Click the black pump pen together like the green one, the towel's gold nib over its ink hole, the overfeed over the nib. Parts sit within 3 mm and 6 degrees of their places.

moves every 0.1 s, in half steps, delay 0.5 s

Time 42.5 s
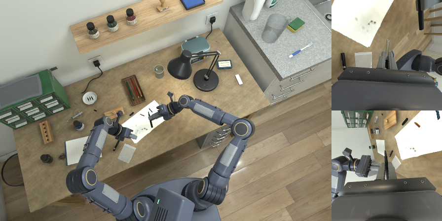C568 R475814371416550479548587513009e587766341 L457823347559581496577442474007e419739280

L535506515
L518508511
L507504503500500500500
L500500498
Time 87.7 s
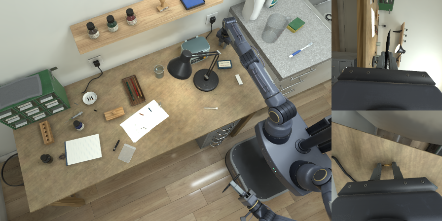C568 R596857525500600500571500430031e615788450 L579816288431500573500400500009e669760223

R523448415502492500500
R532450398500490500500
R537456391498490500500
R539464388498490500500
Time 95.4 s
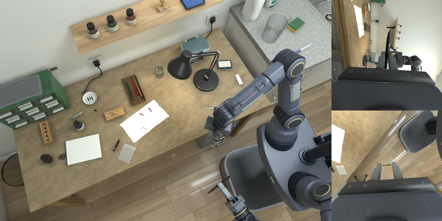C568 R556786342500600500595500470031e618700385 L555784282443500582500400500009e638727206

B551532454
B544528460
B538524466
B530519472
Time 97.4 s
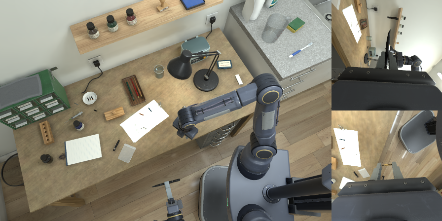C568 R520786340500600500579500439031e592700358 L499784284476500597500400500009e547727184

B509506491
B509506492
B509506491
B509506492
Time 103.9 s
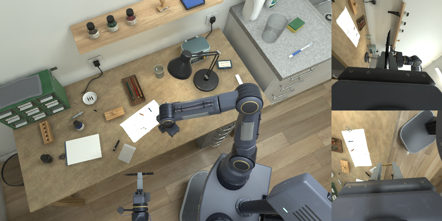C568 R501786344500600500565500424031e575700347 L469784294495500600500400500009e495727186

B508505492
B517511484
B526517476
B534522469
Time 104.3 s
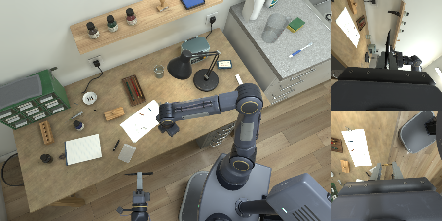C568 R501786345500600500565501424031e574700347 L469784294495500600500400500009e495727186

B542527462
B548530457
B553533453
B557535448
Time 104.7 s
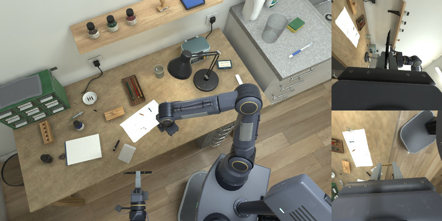C568 R499786346499600500563501423031e572700347 L466783296498500600500400500009e489727188

B560536446
B560536446
B559536447
B556535449
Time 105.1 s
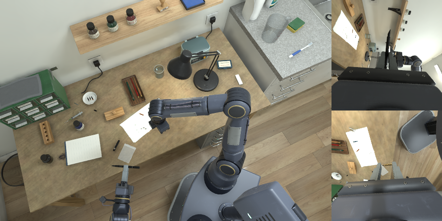C568 R489786349500600500555501416031e562700343 L451784303508500600500400500009e463727193

B552532454
B546528459
B540525464
B532521470
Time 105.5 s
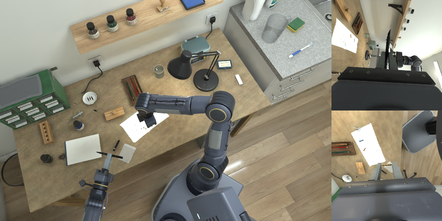C568 R476786357500600500541500409031e547700339 L431784318524500597500400500009e426727207

B524516478
B515509487
B506504494
hold
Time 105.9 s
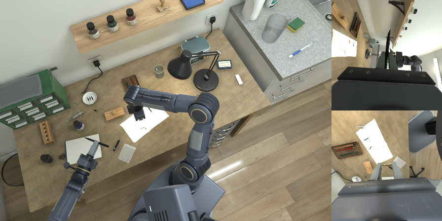C568 R465786366500600500528501404031e533700338 L415784333537500593500400500009e395727224

B500500499
B502501498
B504502497
B505503497
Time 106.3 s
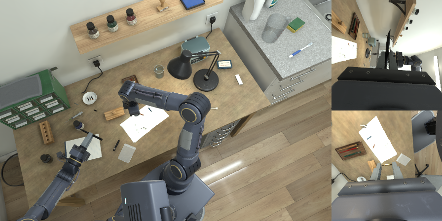C568 R460786371500600500522500402031e527700338 L407784341543500590500400500009e380727234

B505504496
B505504495
B506504494
B507504494
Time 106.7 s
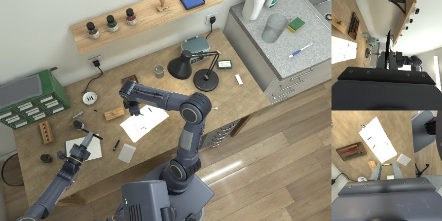C568 R460786371500600501521501402031e526700338 L408784342543500590500400500009e380727235

B507505493
B508505493
B508506492
B509506492
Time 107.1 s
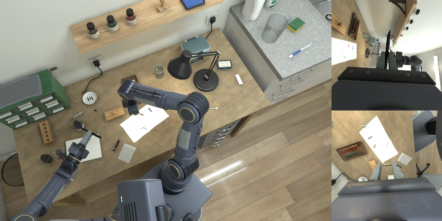C568 R459786372500600500520500402031e525700338 L406784343545500590500400500009e377727237

B509506492
B509506492
B509506491
B509506491
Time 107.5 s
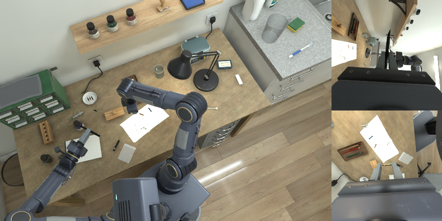C568 R458786373500600500518500402031e523700339 L405784346546500589500400500009e373727240

B510506492
B509506492
B509506492
B508506492
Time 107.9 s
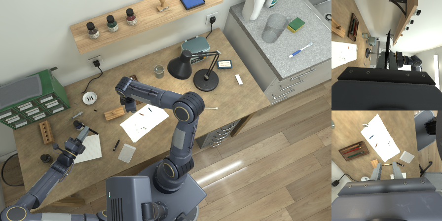C568 R456786375500600500516500401031e520700339 L402784349548500588500400500009e368727244

B508505493
B507505493
B507505494
B506504494
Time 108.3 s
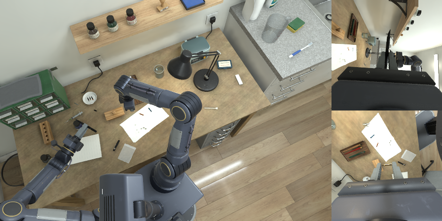C568 R455786377500600500513500401031e518700339 L400784352551500586500400500009e363727248

B505503495
B504503496
B504503497
B503502497
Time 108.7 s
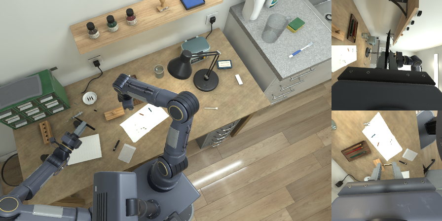C568 R453786379500600500511500401031e516700340 L398784355552500585500400500009e359727251

B502501498
hold
B501501499
hold
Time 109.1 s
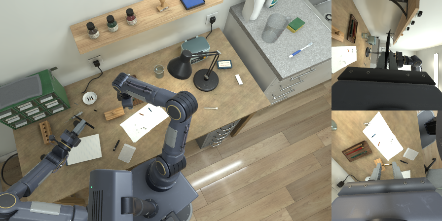C568 R453786380500600500510500400031e514700340 L397784357554500584500400500009e357727254

B501501499
B502501499
B503501498
B503502497
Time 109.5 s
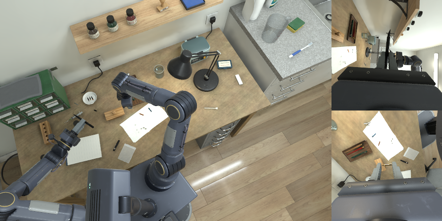C568 R452786380500600500509500400031e514700340 L397784358554500584500400500009e355727255

B503502497
B504503496
B504503496
B505503496
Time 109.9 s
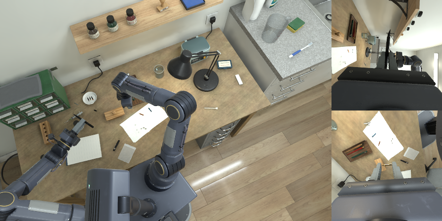C568 R452786381500600501509501400031e513700340 L396784358554500584500400500009e355727256

B504503496
B504503496
B504503496
B504502497
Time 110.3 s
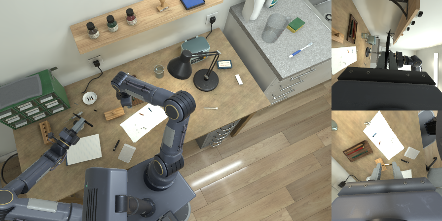C568 R451786381500600501508501400031e513700340 L396784360555500583500400500009e353727257

B504502497
B503502497
B503502497
hold
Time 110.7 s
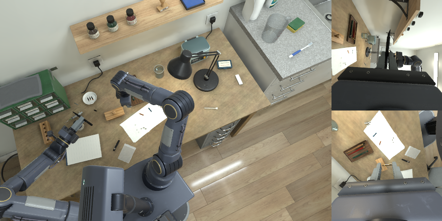C568 R451786382500600500507500400031e511700340 L395784361556500583500400500009e351727259

B501501499
hold
hold
hold
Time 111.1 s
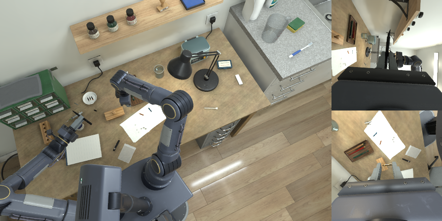C568 R450786383500600500506500400031e510700341 L394784363557500582500400500009e349727261

R476506488 L498520500500490500500
R447514476498498500500 L494544501500476500500
R417524465494498499500 L490564502502462500500
R398528458492498499500 L488574502500450500500
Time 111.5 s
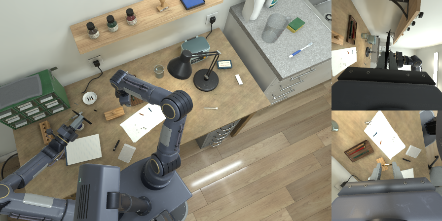C568 R450786383500600500505500400031e510700341 L394784363557500582500400500009e349727262

R389532453492496499500 L486578502500446500500
R389532453492496501500 L484578501498444500500
R389532451492496501500 L484576499498448500500
R389532451492498501500e406542531 L488568498498456502500
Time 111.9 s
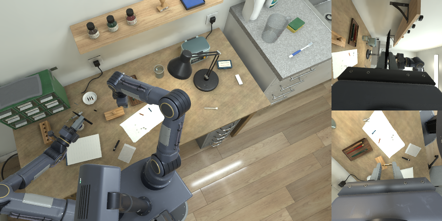C568 R445787381500600500506500400031e507701343 L393788363551500586500400500009e347731262

R387532451492498499500 L491552497498468502500
R391534455492496499500 L496536499500480502500
R406534458494496501500 L498518498500490500500
R426538467494498503500
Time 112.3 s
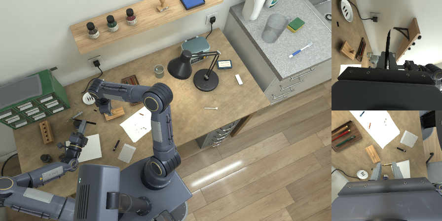C568 R422794372501600494508494401031e490706352 L390804364517499599499400499009e340747271

R459536482
R485536492
R500526500
R504516499500500500500
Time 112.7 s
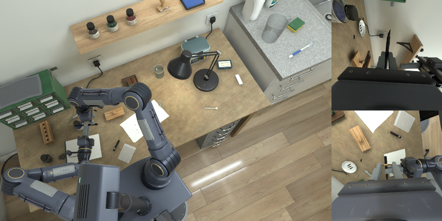C568 R399801363502599488510488401031e469715356 L388815364492500600500400500009e340763282

hold
R502500500
hold
hold
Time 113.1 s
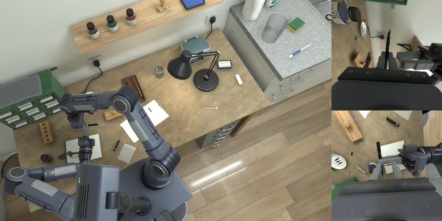C568 R388809358501599485511485402031e459721356 L388816364491500600500400500009e340764282

R502498500500500500505
hold
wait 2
R502494500
R502486500500496502500
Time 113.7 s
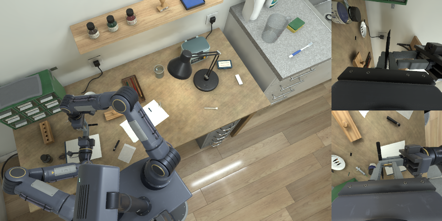C568 R388811358502599485511485402031e458722357 L388816364491500600500400500009e340764282

R502484500503484504500e507500505
R504488499503464506500e508504509
R504492499505446507480e506506509
R502490500506430509500e506504509
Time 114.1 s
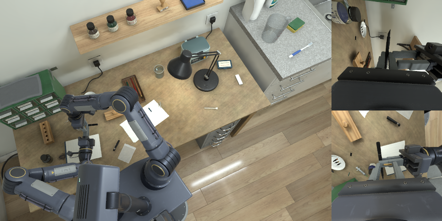C568 R388811358502599485511485402036e458722357 L388816364491500600500400500009e340764282

R502490500508420509500e506506511
R502494502508418509500
R502498502507418507500
R501500504507416505500
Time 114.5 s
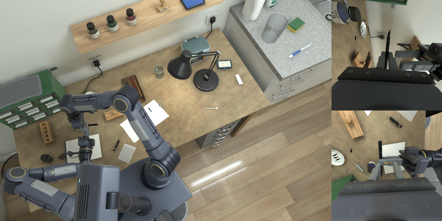C568 R388809358501599487524487404036e460722357 L388816364491500600500400500009e340764282

R501504504507418505500
R503506504507420503500e503514516
R503504504507430503500
R502504502504446501500
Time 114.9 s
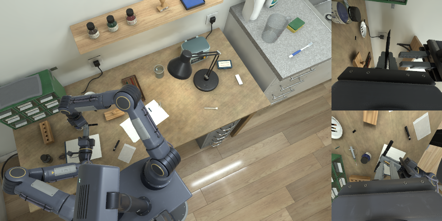C568 R388808359501600492571494430016e461723359 L388816364491500600500400500009e340764282

R502502500502466502500
hold
hold
hold
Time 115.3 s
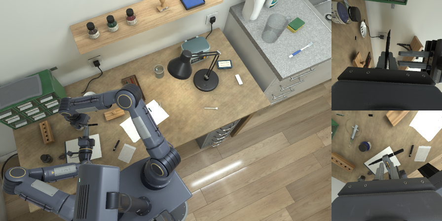C568 R388808360500600497598499482016e462725362 L388816364491500600500400500009e340764282

R502510500500498500496
R502518500500496500500
R502518500
R502510500
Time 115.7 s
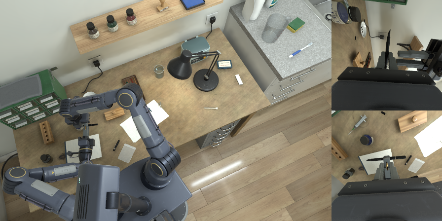C568 R388809360500600500600500510016e462726363 L388816364491500600500400500009e340764282

R504506499
hold
hold
R502500500500500500497
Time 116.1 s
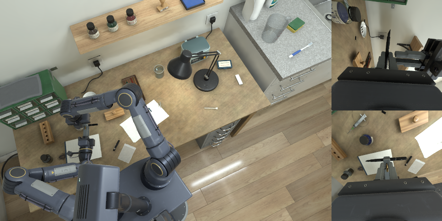C568 R388812360500600500599500511012e462726363 L388816364491500600500400500009e340764282

hold
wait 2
R502500500502500500497
hold
hold
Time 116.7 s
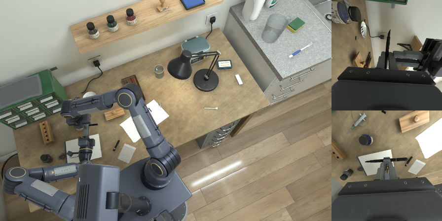C568 R388813360500600500599500511012e462727364 L388816364491500600500400500009e340764282

hold
hold
R502500498500500500509
R502498498
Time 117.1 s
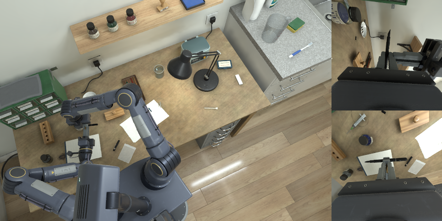C568 R388813360500600500599500511006e461727363 L388816364491500600500400500009e340764282

R500488498
R493478497
R470476491502500502500
R444486479506500501500e452518479
R432512454512502500500e432526466
R431534436514502502500
R445548426515502504500
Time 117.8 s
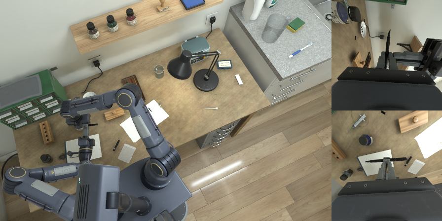C568 R388811360501600500599499511006e461727363 L388816364491500600500400500009e340764282

R462550429511502504500
R483538444507502503500
R496524462
R503508481
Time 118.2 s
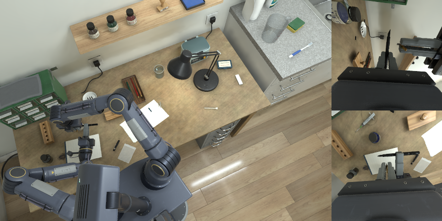C568 R376811354501600506599499510006e453729359 L388816364491500600500400500009e340764282

R503502493
hold
hold
R502494510500496500490
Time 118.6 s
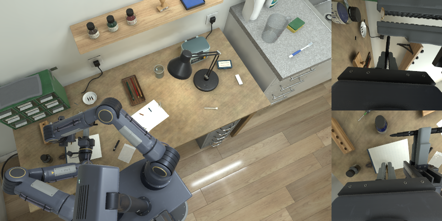C568 R369820341499599513600500509006e441733349 L388816364491500600500400500009e340764282

R501490520500488502500
R501484528499468504500
R503480530497446507500e533500539
R503476532499426508500e542502548
R503476530502418512500e544504550
